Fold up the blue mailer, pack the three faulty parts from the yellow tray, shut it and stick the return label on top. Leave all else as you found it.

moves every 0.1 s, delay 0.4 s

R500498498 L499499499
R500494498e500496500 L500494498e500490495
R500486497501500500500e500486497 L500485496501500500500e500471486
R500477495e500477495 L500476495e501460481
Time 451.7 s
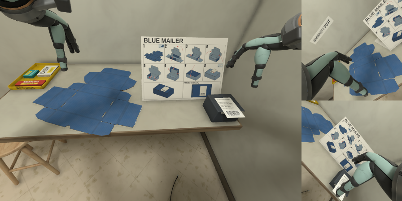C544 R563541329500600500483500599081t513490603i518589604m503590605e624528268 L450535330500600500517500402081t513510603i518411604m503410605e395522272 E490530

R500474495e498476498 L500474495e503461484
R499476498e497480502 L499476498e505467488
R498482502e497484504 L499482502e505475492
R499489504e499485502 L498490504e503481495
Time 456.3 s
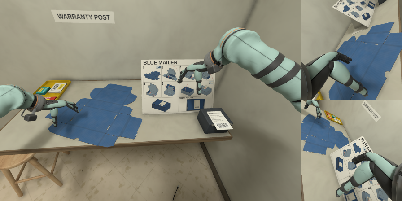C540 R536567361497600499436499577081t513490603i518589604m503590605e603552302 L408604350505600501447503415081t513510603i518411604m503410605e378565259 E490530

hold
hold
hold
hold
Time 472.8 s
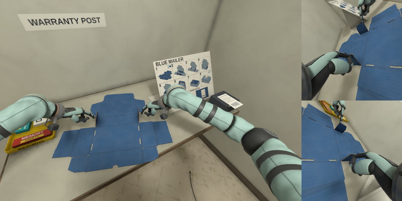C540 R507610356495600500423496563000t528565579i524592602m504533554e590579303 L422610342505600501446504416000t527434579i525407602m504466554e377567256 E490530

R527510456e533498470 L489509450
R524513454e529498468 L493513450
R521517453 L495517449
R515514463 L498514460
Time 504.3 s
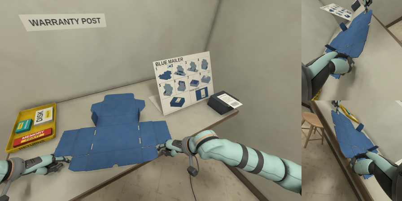C540 R523626319495600500423496563000t528565579i521588603m504533554e612589279 L413626302505600501446504416000t527434579i520412603m504466554e365557222 E490530

R492482497 L510482500i505491497
R489483497i506509496 L512483501
R489487497i506508497 L512486501i506489496
R492492497 L510491501i507488496
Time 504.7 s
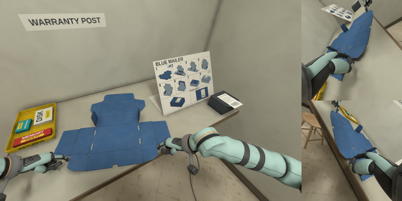C540 R521619318495600500423496564000t528565579i521587604m504533554e612586282 L415619302505600501446503416000t527434579i520413603m504466554e365553222 E490530

R502500499i507509496 L499500499
R513507502i508510496 L487508498i508488495
R519510503i508509496 L482511497i508490496
R519508502 L482508497i506494497
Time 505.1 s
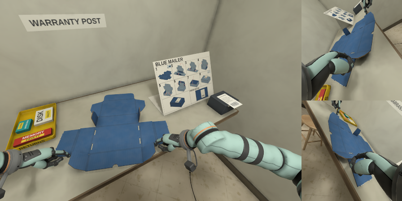C539 R518614318494600500423496564000t528565579i521588603m504533554e609585286 L417614303505600501446504416000t527434579i521412603m504466554e365551223 E490530

R513504500i498498501 L489503497i499503502
Ri495495503 Li495506503
L500499498i495506503
hold
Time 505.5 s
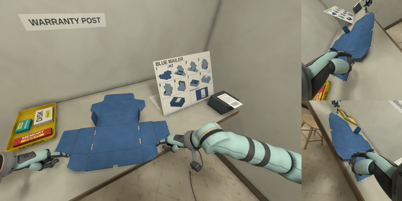C540 R525618319495600499423496563000t528565579i530598599m504533554e615583280 L411618301505600501446503416000t527434579i529401599m504466554e365549220 E490530

Li499502501
Ri499499500
R500503498 L502503497
R498512496 L505512495
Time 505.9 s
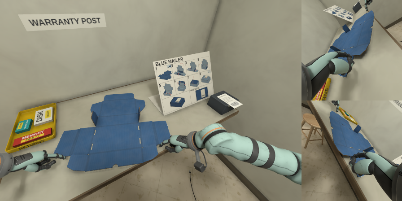C540 R526619319495600499422497563000t528565579i525593602m504533554e616582279 L410619301505600501446503416000t527434579i525407602m504466554e365549220 E490530

R497516496 L506516495
R497514497500500501500 L504514497501500499500
R496509498500500503500 L505509499501500498500
R493504498500500504500 L508503500501500497500
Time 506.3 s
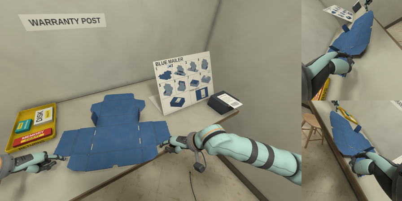C540 R525621318495600499422496563000t528565579i524592602m504533554e615584279 L411621300505600500446503416000t527434579i524408602m504466554e365551220 E490530

R492498498499500503500 L509498501501500496500
R492493498499500503500 L508494501500500497500i500499499
R492490497 L508489501500500498500
R492487497e493502506 L509486500
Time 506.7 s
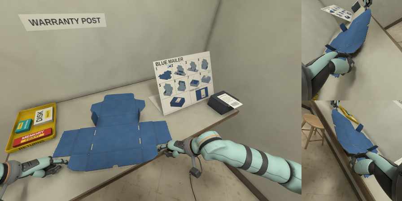C540 R523626318491600499423494563000t528565579i524592602m504533554e614589277 L413626300508600502446506416000t527434579i524408602m504466554e365556220 E490530

R490486498i501502500 L511486500
R488486498 L512486501
R487487497i501502499 L514487502500500501500
R485489496500500499500i502502499 L516488502i501500500
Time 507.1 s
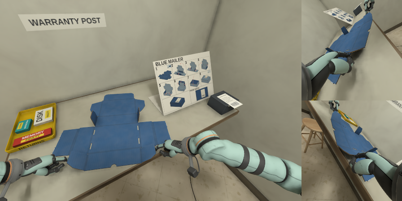C540 R519623317489599498423492563000t528565579i523591602m504533554e612590279 L417623300512599502446508416000t527434579i524408602m504466554e365555221 E490530

R483491496501500498500 L519491502500500502500
R480493496501500497500i501501499 L521493502500500504500
R479496496501500496500i501501499 L522495502500500504500
R479499496500500497500 L522498503i501499500
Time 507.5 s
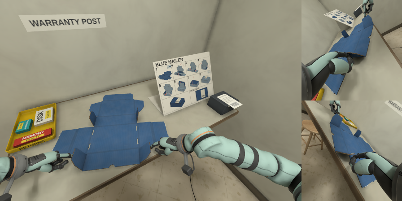C539 R513618316490599498423493563000t528565579i524592602m504533554e607590285 L423618302510599502446507416000t527434579i524408602m504466554e365556223 E490530

R480503496500499498500i500501500 L522504503500501501500
R481509496 L521510502
R485513496 L517513501500500500500i501499500
R490514497i500499500 L511513500
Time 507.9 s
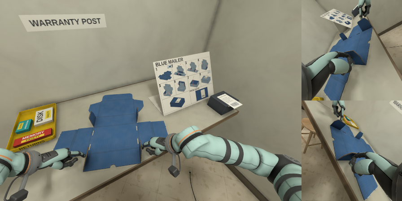C539 R504616315494600499423496563000t528565579i525593601m504533554e596592292 L432616303506600501446504416000t527434579i524408602m504466554e367562230 E490530

R495513498i500499500 L506512500
R498509499 L503509500
R500505499i500498501 L502504499i500500499
R501500499
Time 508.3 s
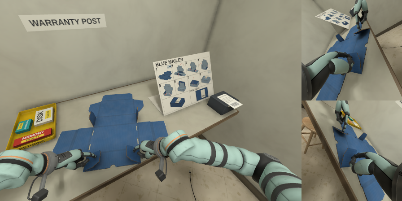C539 R497622314496600499422497563000t528565579i525594601m504533554e589597293 L439622304505600501446504416000t527434579i525407602m504466554e370571235 E490530

R503492500 L499495499499500501500i500499499
R508482501 L494484498i500501500
R515478501i499498501 L487477497
R520479502 L481479496i500501501
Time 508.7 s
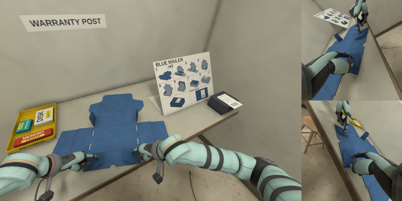C539 R497625314495600500422497563000t528565579i525594601m504533554e589599292 L440624304506600502446505416000t527434579i524407601m504466554e370574235 E490530

R522479506 L475480498
R520476512i500501499 L470476503
R510477518500499500500 L465478507
R496481520500498500500 L462486508
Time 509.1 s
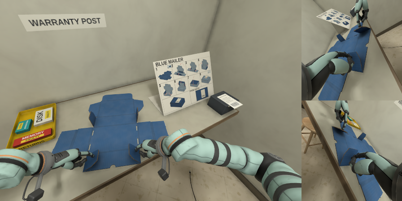C540 R502617314495600500422497563000t528565579i524591603m504533554e594593293 L434617303505600501446503416000t527434579i524407601m504466554e367564232 E490530

R482488521500497500500 L459496507
R469494521500495500500e467503519 L456504506
R462499517501494499500e460506518 L456509505
R460504512501493498500e458504516 L457511506
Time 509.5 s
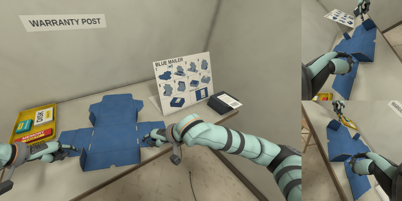C539 R506608322495600499421497561000t528565579i524592602m504533554e597584297 L419609306505600501446503416000t527434579i524407602m504466554e365551226 E490530

R460508506501491496500e458503514 L459514507
R460514501502490494500 L460517509
R459517497502489494500 L470514507
R459518495502488493500 L487505503
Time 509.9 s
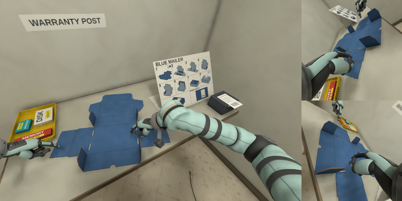C540 R491608330497600499416498554000t528565579i524592602m504533554e582585305 L399613309505600501446504416000t527434579i524407602m504466554e366549222 E490530

R469514495501491494500
R487505497501496498500
R499500498 L503498498
hold
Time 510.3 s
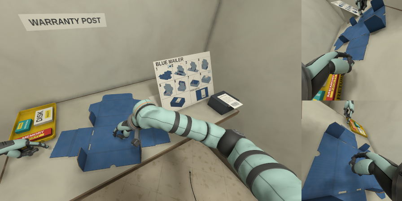C540 R473615329508600501408507539000t528565579i524592602m504533554e562585309 L387618312506600501446504416000t527434579i524407602m504466554e366555223 E490530

R501499499
hold
R500500499 L500500500
R496509499 L498505500500500499500
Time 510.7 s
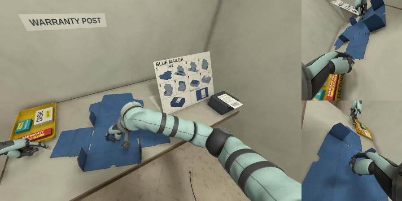C540 R469616329510600502407508536000t528565579i524592602m504533554e558585309 L387618312505600501446503416000t527434579i524407602m504466554e366555223 E490530

R493517499 L498511499
R496517499500499500500 L500513499500499499500
R499512499 L503512500
R501507499 L505508500
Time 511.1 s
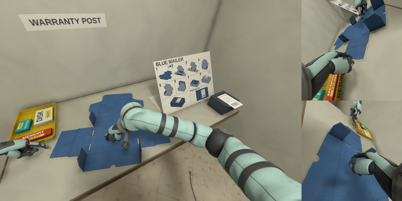C540 R468619329510600502407508536000t528565579i524592602m504533554e557586308 L386620312506600501446504416000t527434579i524407602m504466554e366557223 E490530

R502504499i500499501 L505504500
L506502501
Ri501498501 L507501501
L506501500500501500500
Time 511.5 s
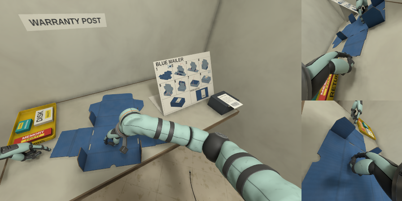C539 R466624329508600502407507535000t528565579i523593601m504533554e556589307 L387626312506600501446504416000t527434579i524407602m504466554e366561224 E490530

L505500500
L503495500
Ri501499501 L502489499
L504483500
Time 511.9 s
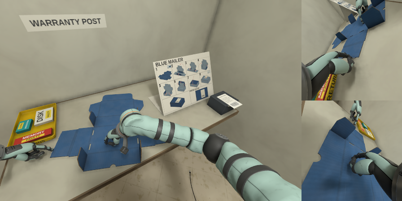C539 R466624329508600502407506535000t528565579i524592602m504533554e556590307 L389626313507600502446505416000t527434579i523408602m504466554e366562225 E490530

L506481500
Ri501499500 L508481501
L511482502
L511485502
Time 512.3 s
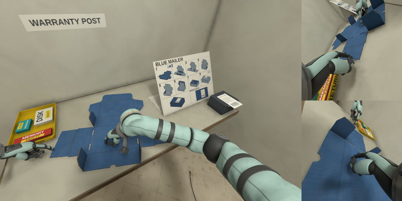C539 R466624329507600502407506535000t528565579i524592602m504533554e556590307 L390621313507600501446505416000t527434579i524407602m504466554e366559225 E490530

L509489501
L494500498501500497500
L480512496501500493500
L478523496502500490500
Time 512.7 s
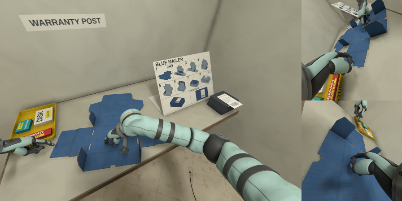C539 R466624329507600502407506535000t528565579i524593602m504533554e556590307 L394615314507600501446505416000t527434579i524407602m504466554e366555225 E490530

L484529497502500488500
L493526498502500489500
L501518500501500492500
L507509500501500495500
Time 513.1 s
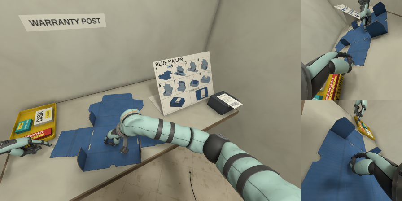C539 R466624329508600502407506535000t528565579i524593602m504533554e556590307 L388622313519598503447513416000t527434579i524407602m504466554e366560223 E490530

L510502501501499497500
L508499501
L505498500i500501500
Ri501498501 L504493500
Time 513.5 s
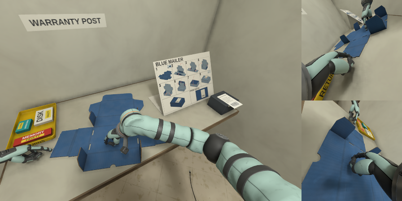C539 R467624329507600502407506535000t528565579i524592602m504533554e556590307 L388628313529595505449520417000t527434579i524407602m504466554e368571223 E490530

L504488500
L505486501
L507487501
L511492501500501499500
